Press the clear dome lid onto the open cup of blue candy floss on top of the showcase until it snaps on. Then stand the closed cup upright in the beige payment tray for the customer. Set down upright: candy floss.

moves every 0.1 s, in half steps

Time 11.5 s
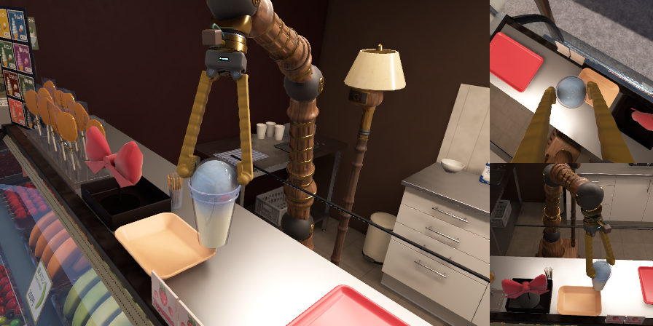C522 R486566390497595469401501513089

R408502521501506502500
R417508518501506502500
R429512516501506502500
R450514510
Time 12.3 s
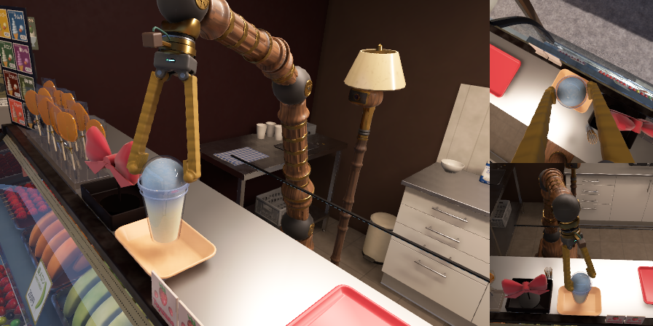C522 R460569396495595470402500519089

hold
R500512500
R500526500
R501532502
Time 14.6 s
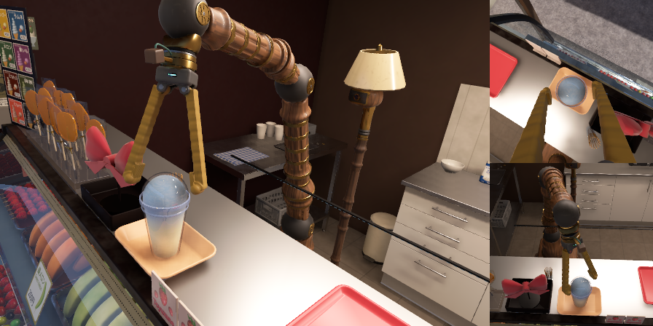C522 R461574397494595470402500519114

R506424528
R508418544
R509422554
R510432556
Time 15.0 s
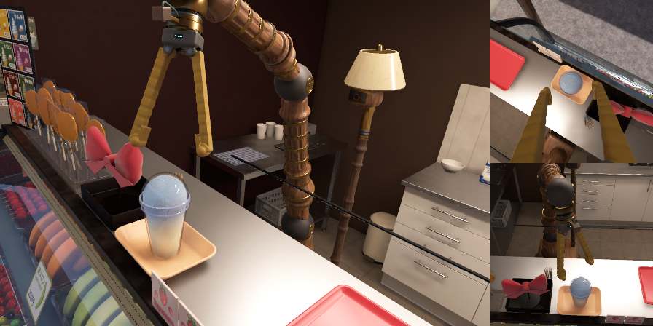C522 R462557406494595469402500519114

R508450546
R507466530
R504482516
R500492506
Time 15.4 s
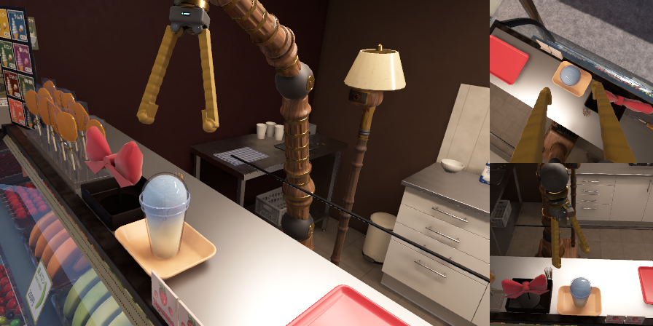C522 R464549413494595469402500519114

hold
hold
hold
hold
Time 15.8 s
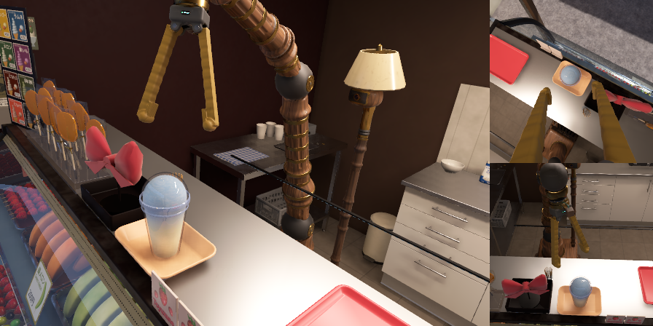C522 R464549413494595470402500519114

hold
hold
hold
hold
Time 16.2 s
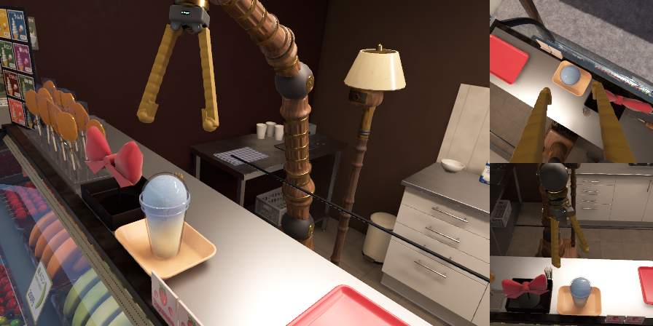C522 R464549413494595470402500519114

hold
hold
hold
hold
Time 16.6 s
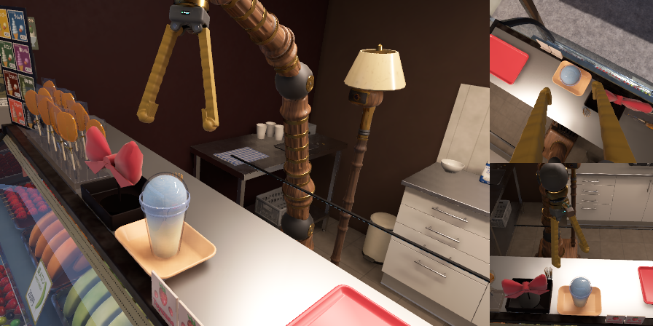C522 R464549413494595470402500519114

done
